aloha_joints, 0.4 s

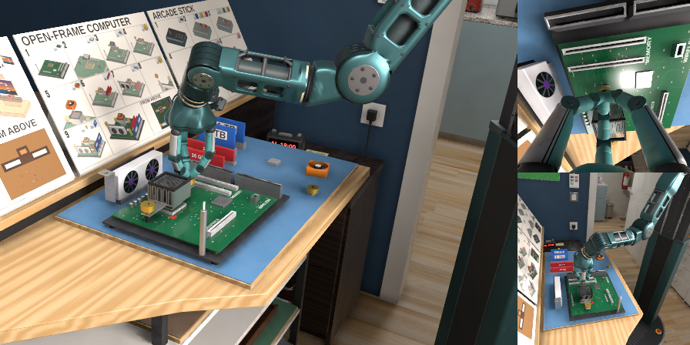R joints 4 22 73 -36 -77 -115, 533 -98 85, 2 0 -100, -39 92 -1, 0, tips 0 -6 152, 6 4 152, -6 4 151. Torso joints 825. Base. Camera 478 946 563, -8 -91 -41, -100 5 7
[0.077, 0.391, 1.280, -0.626, -1.342, -2.002, 0.00, 0.000, -0.006, 0.152, 0.006, 0.004, 0.152, -0.006, 0.004, 0.151, 0.825, 0.000, 0.000, 0.000]

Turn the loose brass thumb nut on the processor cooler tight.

[0.071, 0.674, 0.725, -0.626, -1.710, -1.126, 0.09, 0.000, 0.012, 0.143, -0.016, -0.009, 0.137, 0.012, -0.007, 0.139, 0.824, 0.000, 0.000, 0.000]
